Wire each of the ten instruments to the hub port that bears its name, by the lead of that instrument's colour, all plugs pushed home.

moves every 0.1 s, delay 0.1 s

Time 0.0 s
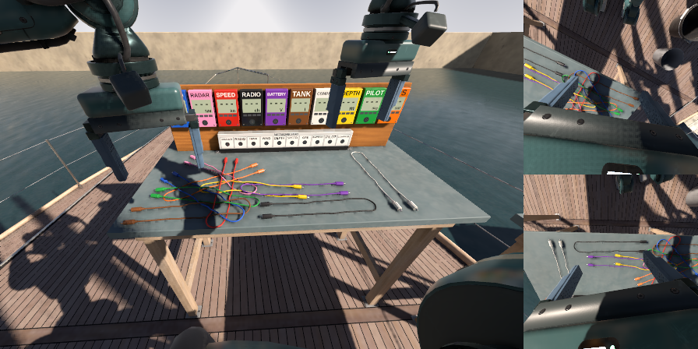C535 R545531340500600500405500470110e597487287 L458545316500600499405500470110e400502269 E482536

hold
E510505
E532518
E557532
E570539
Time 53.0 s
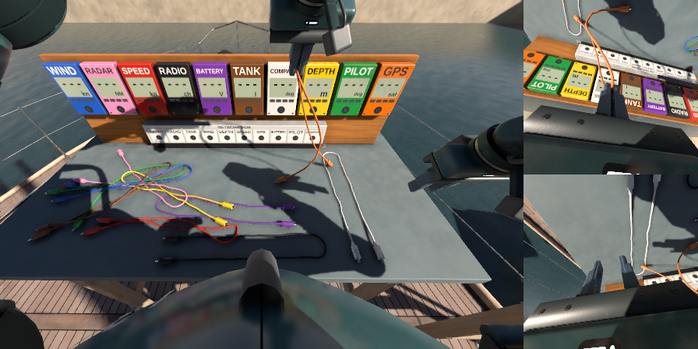C545 R581573315500594535400500500031e633535244 L513532352499587550400499500003e442496303 E500546

L439535498482500499500
L442539497484500499500
L447544497487500500500
L450548497490500501500
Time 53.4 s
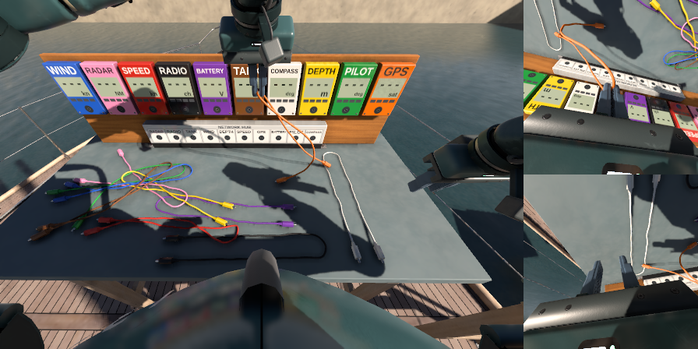C545 R581573315500594535400500500031e633535243 L491545351501595531400501500003e420507304 E500546

L454552498492500501500
L458555498493500500500e465527494
L462557498495499500500e468526492
L465559498497499500500e472528492
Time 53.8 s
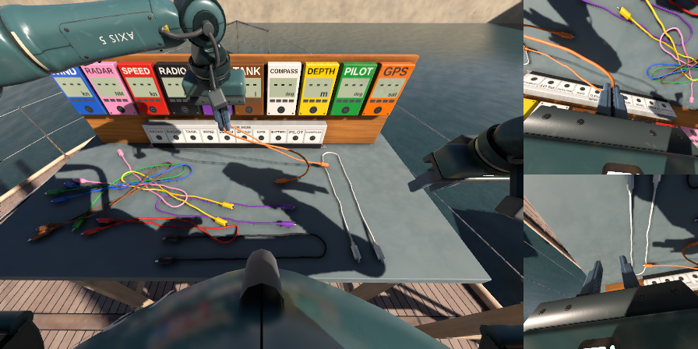C545 R581573315500594535400500500031e633535243 L473567350500598520400500500003e405518302 E500546

L469561498498500501500e476528492
L474561499e483526494
L480555500499500500500
L486546499
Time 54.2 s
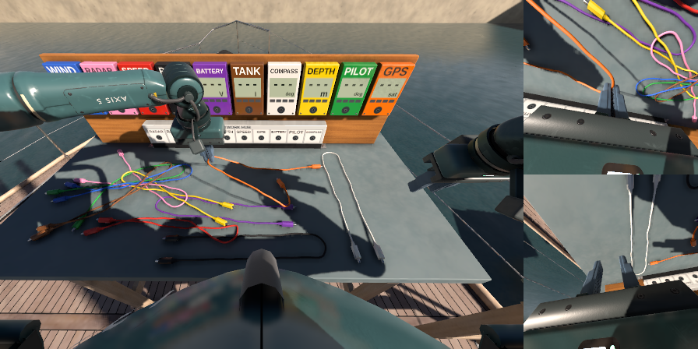C545 R581573315500594535400500500031e633535243 L461592350500598517400500499003e397529299 E500546

L491533500
L495520500501500500528
L498509500
L500503500500500500500
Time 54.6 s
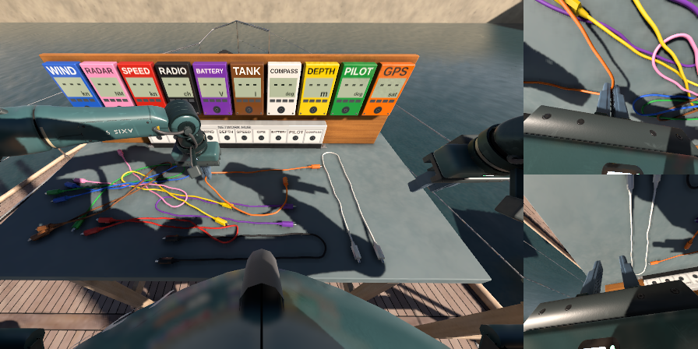C545 R581573315500594535400500500031e633535243 L457605349500598518400500499013e396534299 E500546

hold
L500499500
hold
L500499500
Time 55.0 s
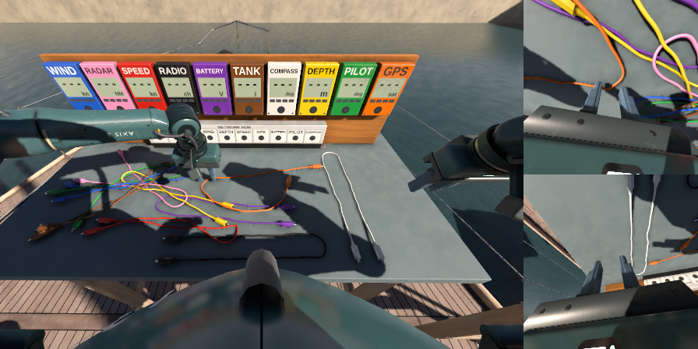C545 R581573315500594535400500500031e633535243 L457605349500598517400500499031e396534299 E500546

L500493500
L500485500
L500473500
L500464500
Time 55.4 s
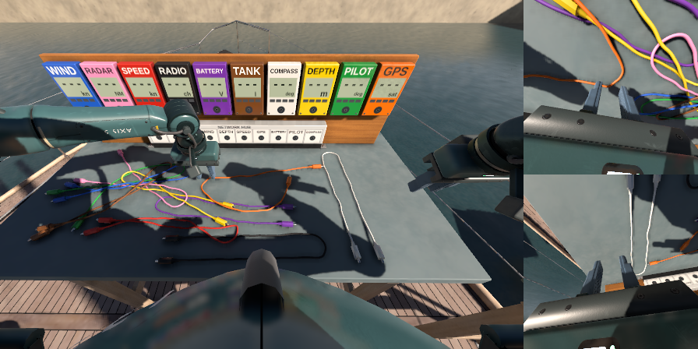C545 R581573315500594535400500500031e633535243 L457601349500598517400500499031e396531298 E500546

L501461500
L501467499
L500477500
L500485500
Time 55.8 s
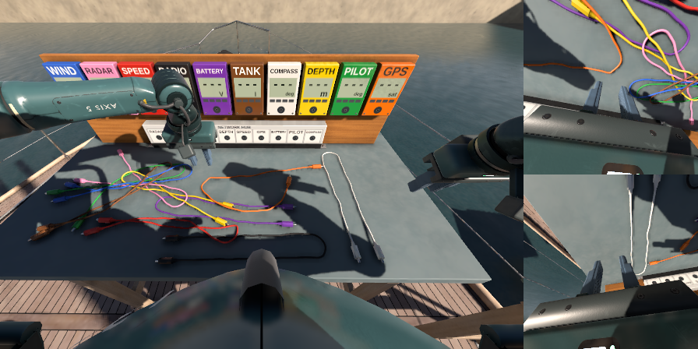C545 R581573315500594535400500500031e633535243 L457586349500598517400500499031e395526297 E500546

L500493500
L500498500
hold
hold
hold
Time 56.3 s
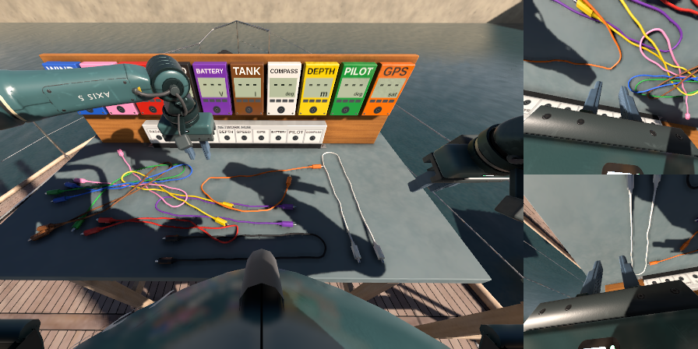C545 R581573315500594535400500500031e633535243 L457584349500598517400500499031e395525297 E500546

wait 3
L510500499501501500500
L523500499502502500500
L543500499503504500500e527496517
L558500500505506500500e539495522
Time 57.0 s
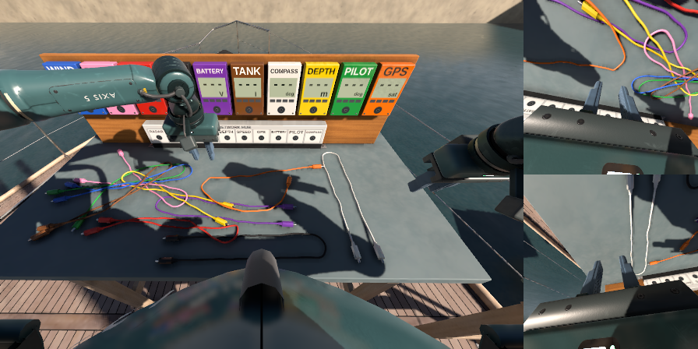C545 R581573315500594535400500500031e633535243 L464584349500598519400500501031e401525301 E500546

L569502499506507500500e547495523
L572504499507508499500
L572508499507508499500
L570511499507507499500
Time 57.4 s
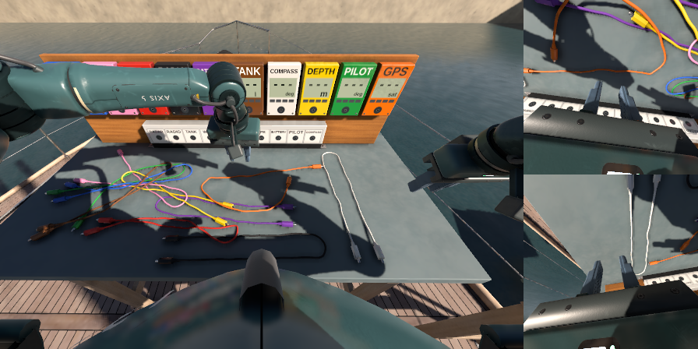C545 R581573315500594535400500500031e633535243 L495586349504596528401500513031e422524310 E500546

L562513498507506499500
L550514499506505499500
L534511500504504499500
L521508500503503499500
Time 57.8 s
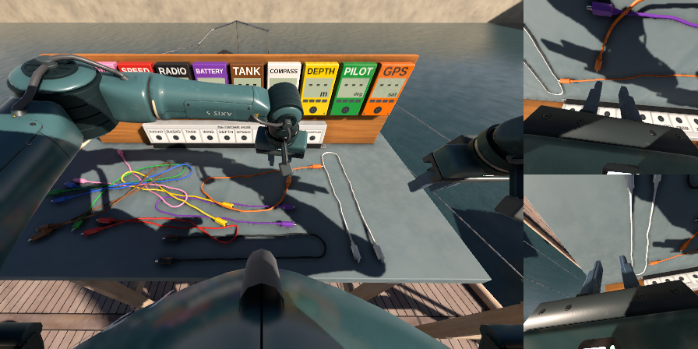C545 R581573315500594535400500500031e633535243 L516590348506593535402499519031e440527313 E500546

L509504500
hold
hold
hold
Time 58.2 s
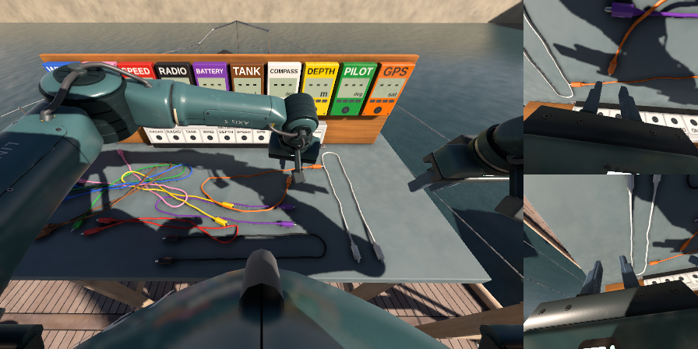C545 R581573315500594535400500500031e633535243 L519592348508593537402500521031e442528313 E500546

hold
L500510500507501498500
L501520500514503497500
L501527498519504496500
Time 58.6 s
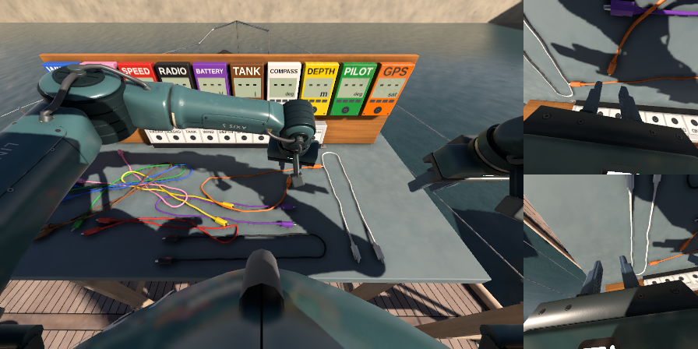C545 R581573315500594535400500500031e633535243 L519596348510589545403500523031e441529313 E500546

L501527498519503495500
L501524498517502495500
L501518500513501496500
L501512500509501497500
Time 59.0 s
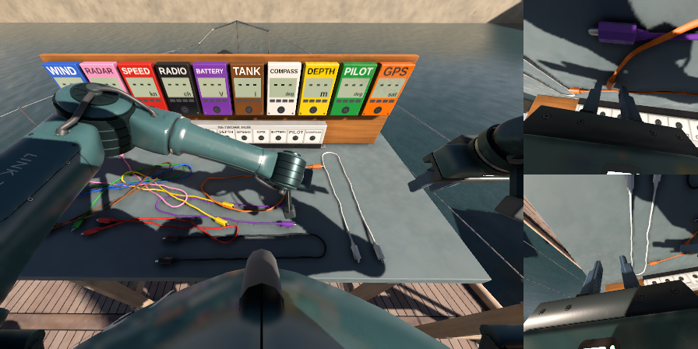C545 R581573315500594535400500500031e633535243 L520606347518574565403500526031e440535313 E500546

L500508500506501498500
hold
hold
hold
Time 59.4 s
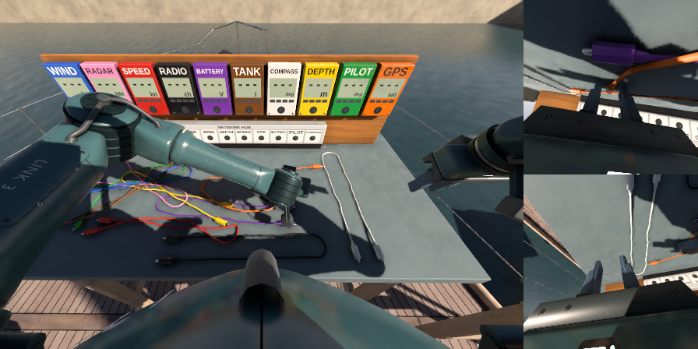C545 R581573315500594535400500500031e633535244 L520607347519570569404500527031e440537314 E500546

hold
L499503500499499501469
hold
hold
hold
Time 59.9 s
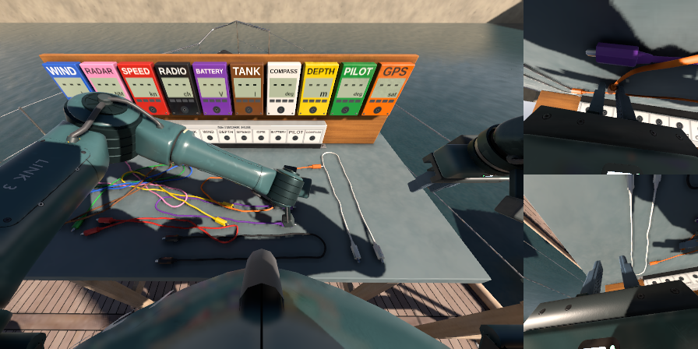C545 R581573315500594535400500500031e633535244 L520607347519570569404500526014e440537314 E500546

hold
hold
hold
hold
L498493502
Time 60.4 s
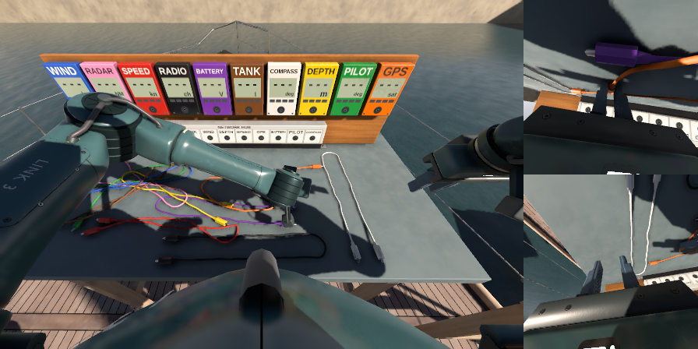C545 R581573315500594535400500500031e633535244 L520607347519570569404500527013e440537314 E500546

L497482503
L494462508498498500500
L488450514498496501500
L478449527498492501500
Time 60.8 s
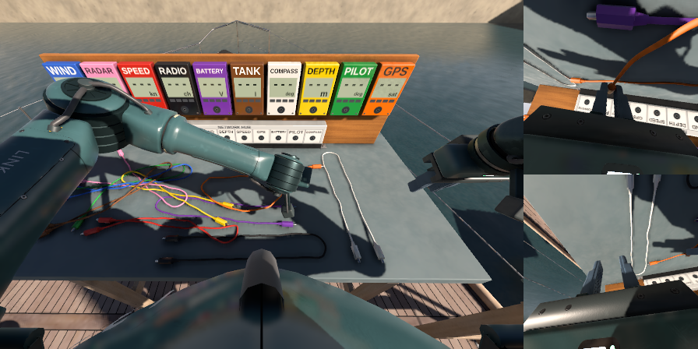C545 R581573315500594535400500500031e633535243 L517593350516572568403500524013e437529313 E500546

L469462537498489500500
L461488542500487500500
L459512541503486500500
L468527537503489500500
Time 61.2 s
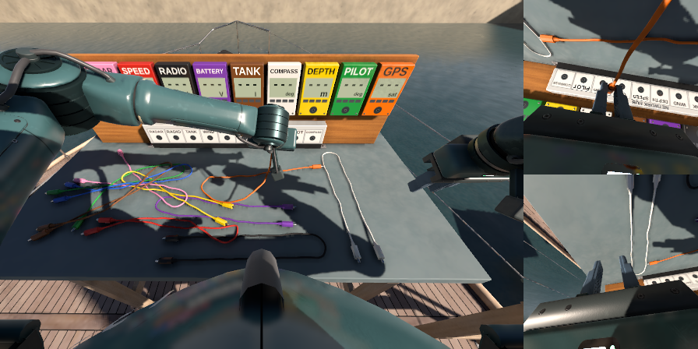C545 R581573315500594535400500500031e633535243 L503587366504572569400500506013e430525312 E500546

L481528533503493500500
L491521525
L497513515501499500500
L500506507
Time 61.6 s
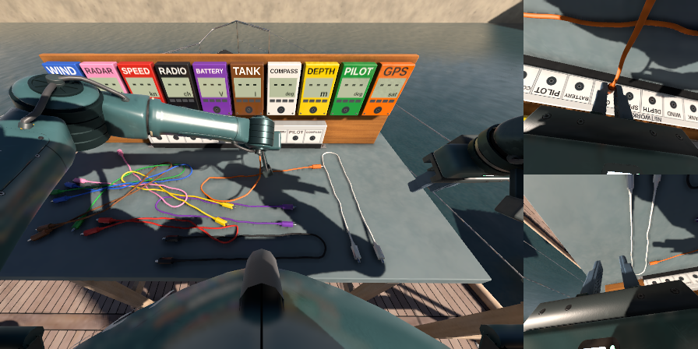C545 R581573315500594535400500500031e633535243 L497596377500570571400500500013e431532312 E500546

hold
hold
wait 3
L502500504
L504499508499501500500
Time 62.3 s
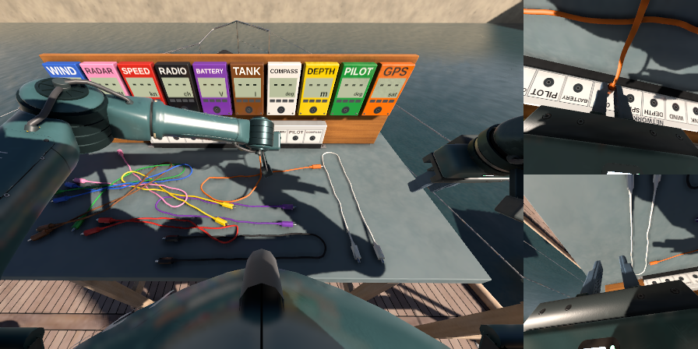C545 R581573315500594535400500500031e633535243 L498596378500570571400500500013e432532313 E500546

L504499509
L502500509500501500500
L501500508
L500500508
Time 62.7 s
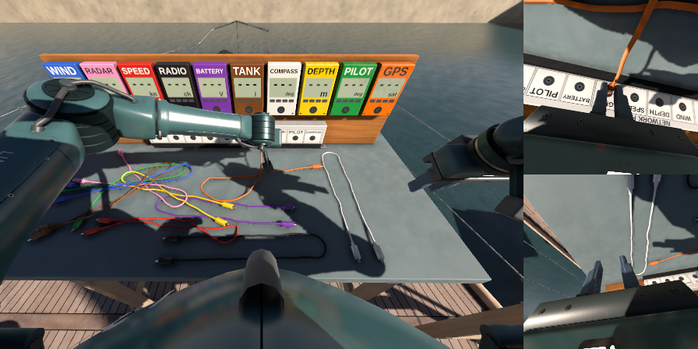C545 R581573315500594535400500500031e633535243 L499596381500571571400500501013e434533313 E500546

L500500507
L500500507
hold
hold
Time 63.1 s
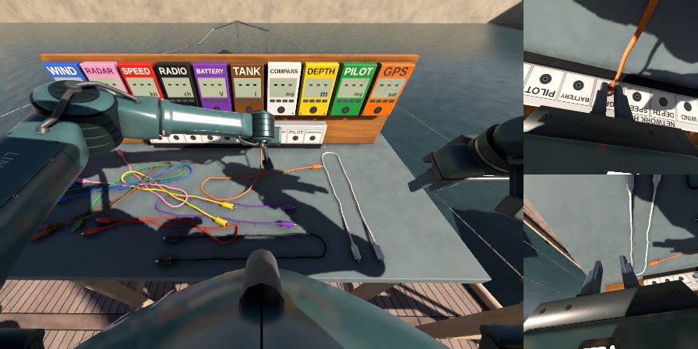C545 R581573315500594535400500500031e633535244 L499596384500571571400500501013e435533313 E500546

hold
L501500505
L501500506
hold
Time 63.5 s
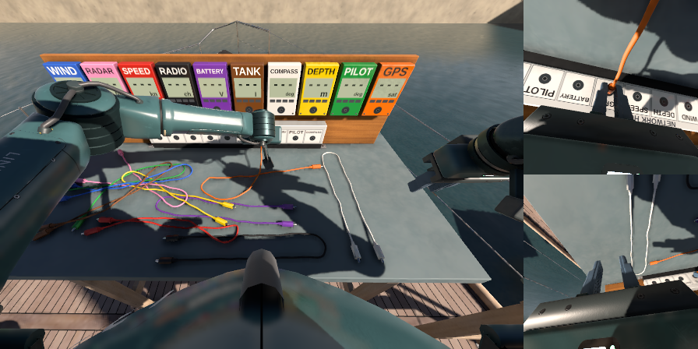C545 R581573315500594535400500500031e633535244 L499596384500571570400500500013e435533313 E500546

hold
L501499506
L501499508
hold
hold
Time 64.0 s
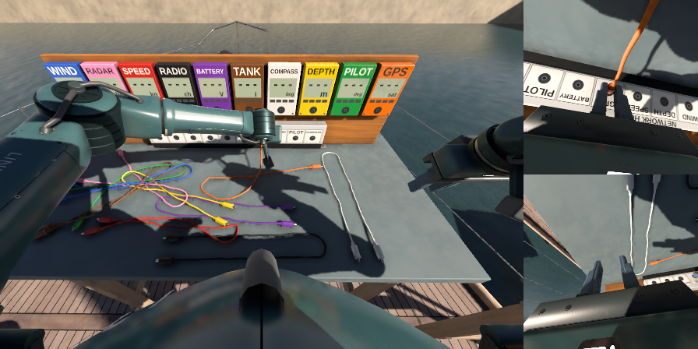C545 R581573315500594535400500500031e633535244 L499596385500572570400499500013e435533314 E500546

hold
L501499508
L501499509
L501499510
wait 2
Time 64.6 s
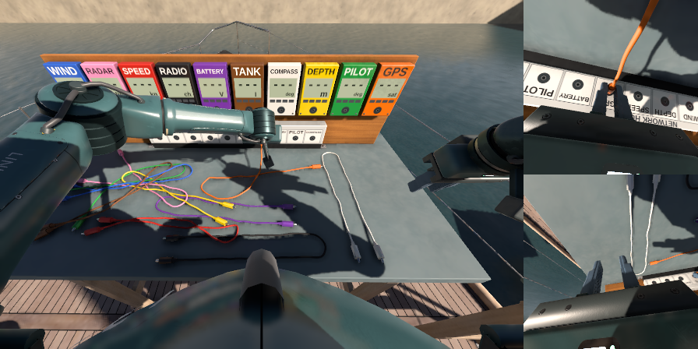C545 R581573315500594535400500500031e633535244 L499596385500572570400499500013e436533314 E500546

hold
L501499508
L501499509
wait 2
L501500505
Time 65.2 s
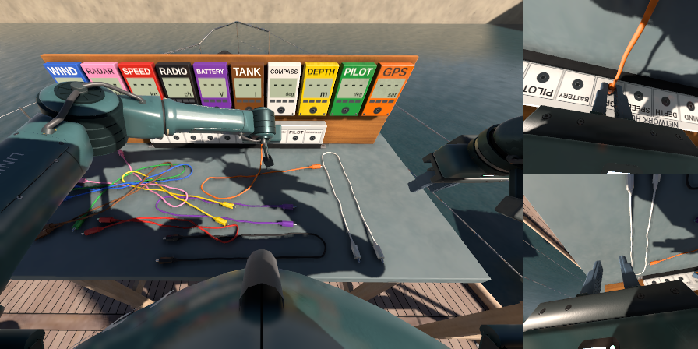C545 R581573315500594535400500500031e633535244 L499596386500572570400499500013e436533314 E500546

L501501502502501499518
L501501501
hold
hold
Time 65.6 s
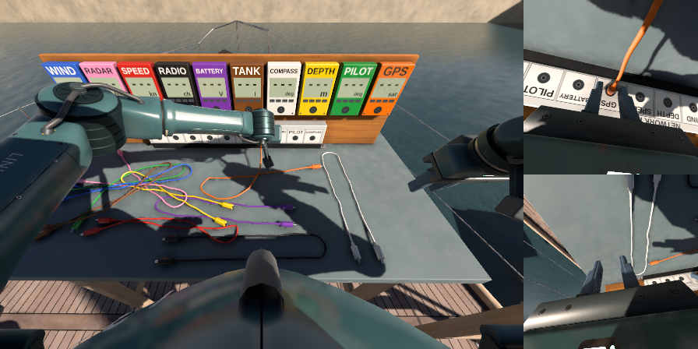C545 R581573315500594535400500500031e633535243 L499596386501571571400500501031e435534313 E500546

R499500501500501500500 L499498499
R496502505499504500500 L500491496
R491504511497509500500 L499480491
R483508522495518501500 L496463482498500500500
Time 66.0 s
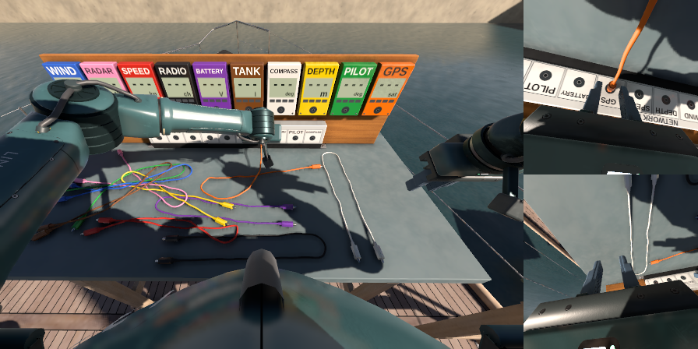C545 R580574317502594533400500506031e632534249 L499592384501570571400500501031e433531313 E500546

R476510532494525502500 L490449476496499500500
R471512537494530502500 L483438477494499500500
R470512539496532502500 L475436479491500500500
R470513539498533501500 L467440478488500500500
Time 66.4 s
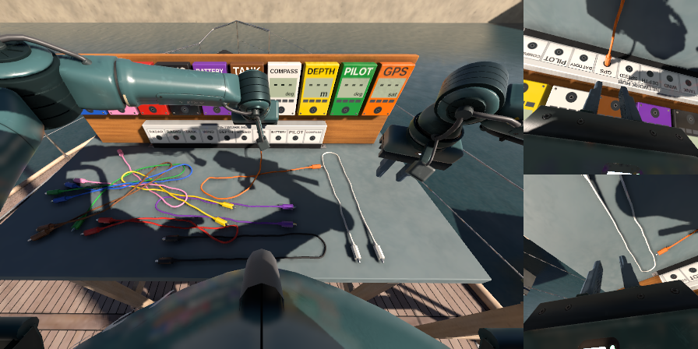C545 R569579331511597522410500544031e623534275 L492569375501576565400500501031e423517309 E500546

R469512539499533500500e461500553 L460449473485500500500
R469513540501533499500e457499549 L453468463483500500500
R469513540502532498500 L449486456482500500500
R470515539503532496500 L453501457483500501500
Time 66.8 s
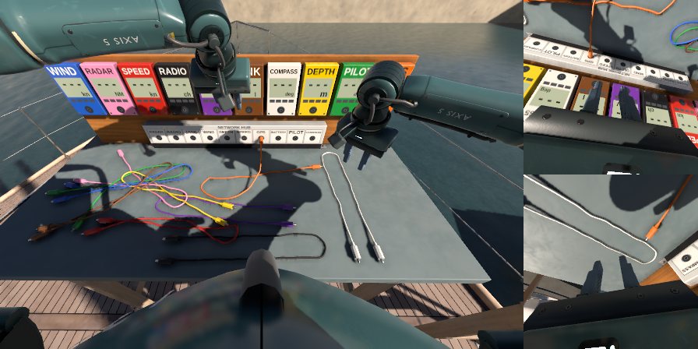C545 R557584348521597514440501580031e605534296 L474555361501588547400500501031e407510300 E500546

R471515537504531495500 L462507464486500501500
R475515533504527494500 L476512476491500500500
R480512527503522493500 L487512486495499500500
R486509518502515495500 L495508494497499500500
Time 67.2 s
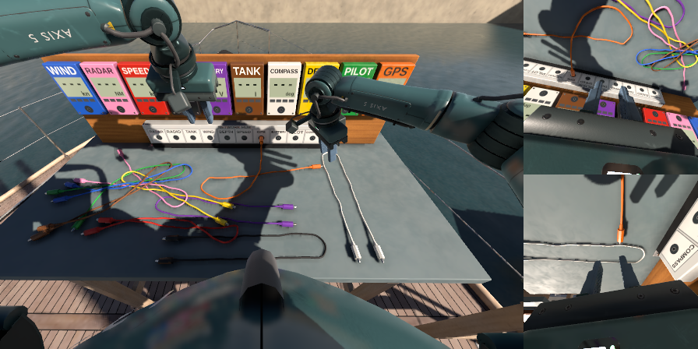C545 R546589362534594508476501597031e584536309 L463558350501594535400500501031e397512294 E500546

R492506511502509497500
R498503505501504498500
hold
hold
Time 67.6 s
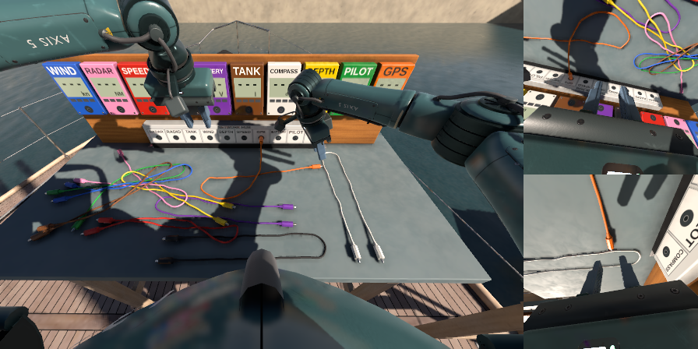C545 R544591365538592506484500599031e578537311 L463559350500594534400500500031e396512294 E500546

hold
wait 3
R500500501
hold
hold
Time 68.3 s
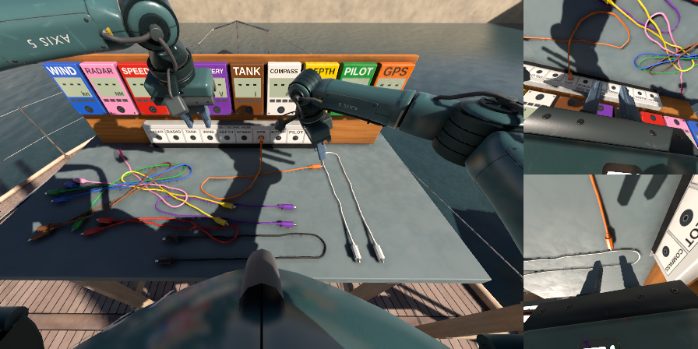C545 R544591365538592506484500599031e578537311 L463559350500594534400500500031e396512294 E500546

hold
R500510501501502493500
R500521501502504486500
R499527500503504481500
R500527500503503480500
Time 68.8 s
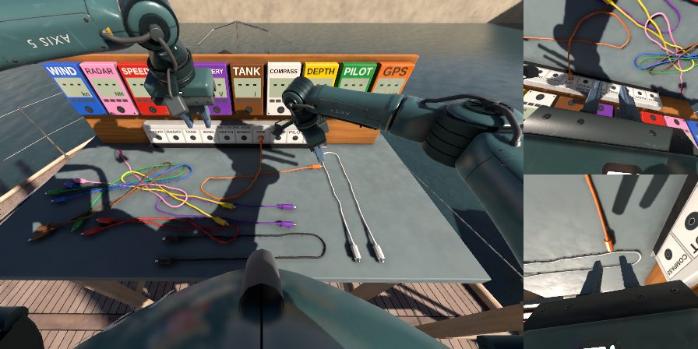C545 R544598365552585506488500599031e570540312 L463559350500594534400500500031e397512294 E500546

R500523500502502482500
R500519500501501486500
R499512500501500491500
R500508500501500495500
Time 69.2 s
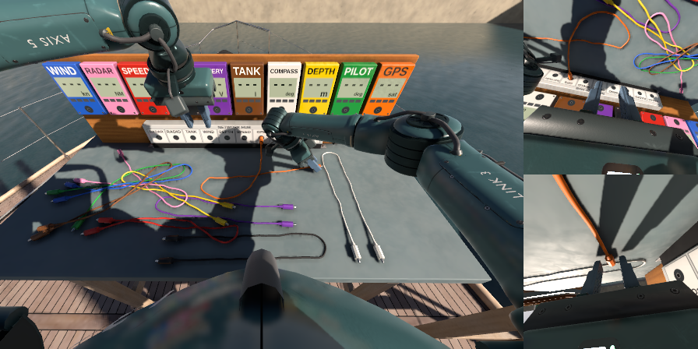C545 R544605366569573506491500600031e559546313 L463559350500594534400500500031e397512294 E500546

R500507500500500498500
hold
hold
hold
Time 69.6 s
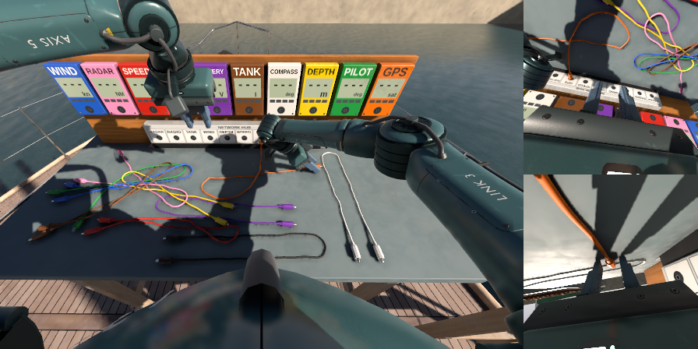C545 R544605366572569507491499600031e558546314 L463559350500594534400500500031e396512295 E500546

R498504499
R496502499499500502469
R495501499
hold
hold
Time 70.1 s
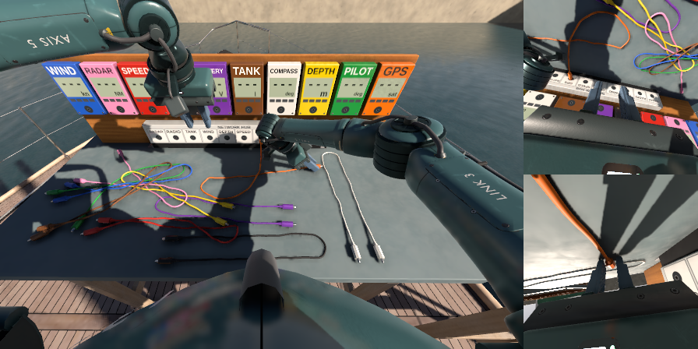C545 R543604366571570507491499600014e557546313 L463559350500594534400500500031e396512294 E500546

hold
hold
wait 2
R500492496
R501481491500498501500e512477502
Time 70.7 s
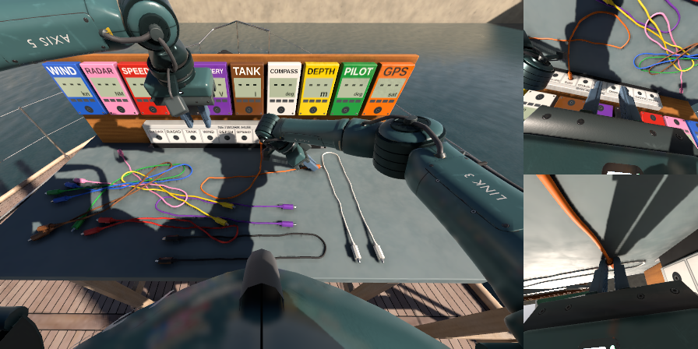C545 R543604365571570507491500600012e558545313 L463559350500594534400500500031e396512294 E500546

R505462490500495503500e522454501 Le500500500
R510448491499491504500e526436496
R517439500499485505500e533435489
R525438509499480504500e539448484
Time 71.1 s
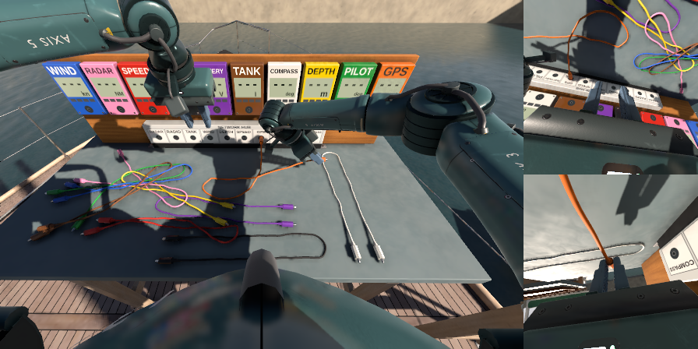C545 R546588361567573513481500598011e568523312 L463559350500594534400500500031e396512294 E500546

R532442516498475503500e547460478
R536449517499471502500
R540462514499466501500
R543475511500463500500e566497461
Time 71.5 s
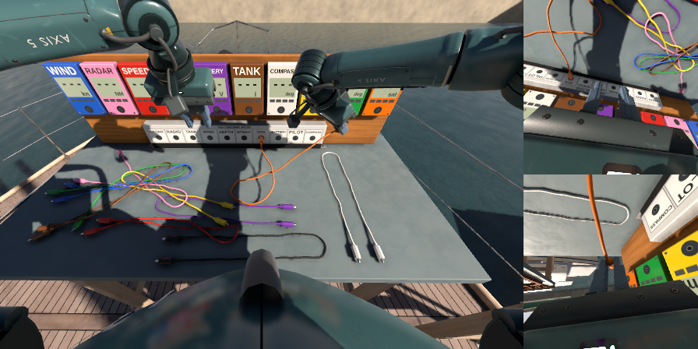C545 R559566367555576535446500584011e590510301 L463559350500594534400500500031e396512294 E500546

R546488508501461499500 L500500500
R546497507502460498500
R546504509503461498500
R543509513504463498500
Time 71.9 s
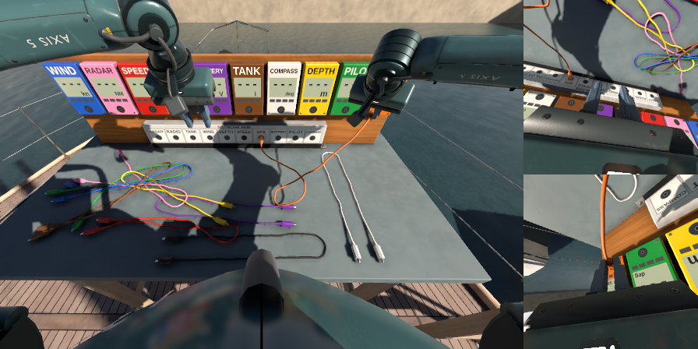C545 R577561370528575560409500542012e616516281 L462559350500594534400500500031e396512294 E500546

R535515519504469499500
R525517524503476499500
R513515522502486499500
R505511516501493499500
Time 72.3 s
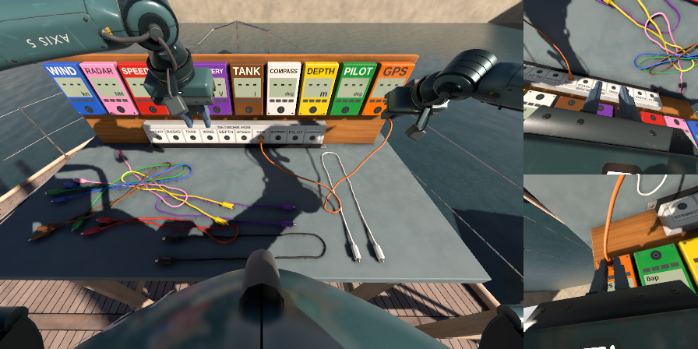C545 R590567378502571570400500503012e622523274 L462559350500594534400500500031e396512294 E500546

R500506508
hold
hold
hold
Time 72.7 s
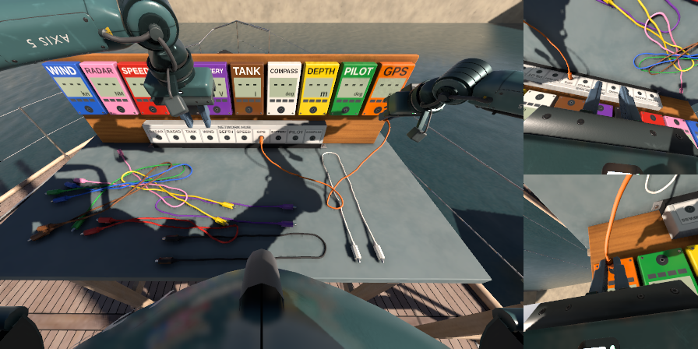C545 R591570381500571571400500500011e622524275 L462559350500594534400500500031e396512294 E500546

hold
R499499503501500500500
R499499506
R500499508
R500500508
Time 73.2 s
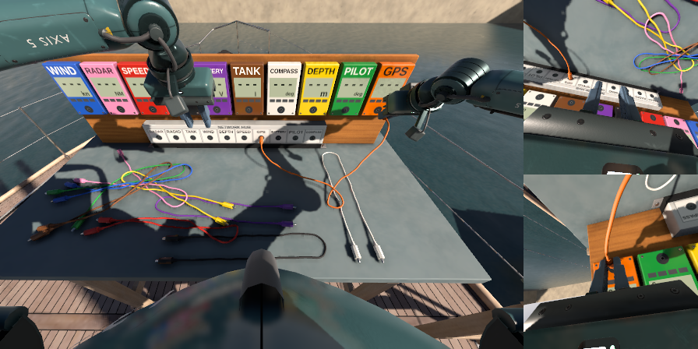C545 R591569383500570571400500500011e621523277 L462559350500594534400500500031e396512294 E500546

R500500508
R499500508
R499500508
R500500508
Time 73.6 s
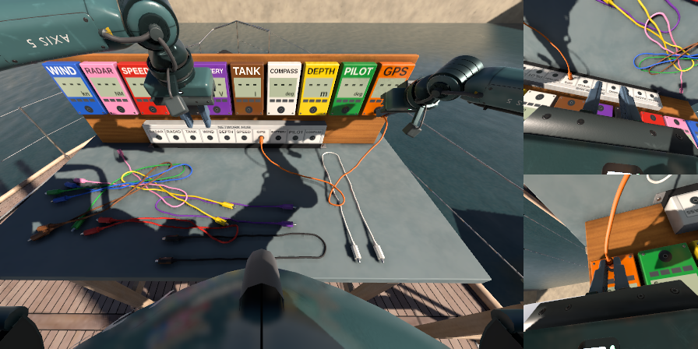C545 R590569387500570571400500500011e619523279 L462559350500594534400500500031e396512294 E500546

R500500506
R500500505
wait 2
R499500508e496497505
R499499512e494496507
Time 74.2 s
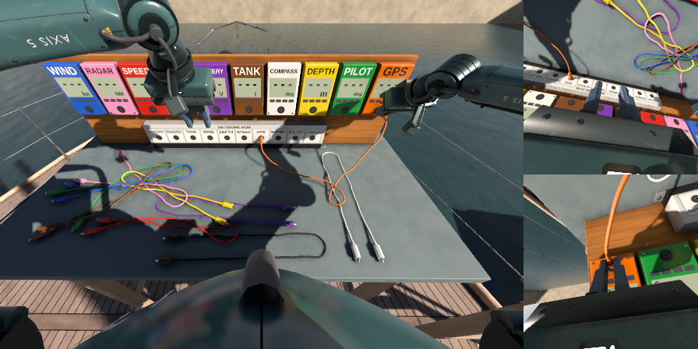C545 R591569387500571571400500500011e618523281 L462558350500594534400500500031e396512295 E500546

R499499511
R499498509502500501500
hold
hold
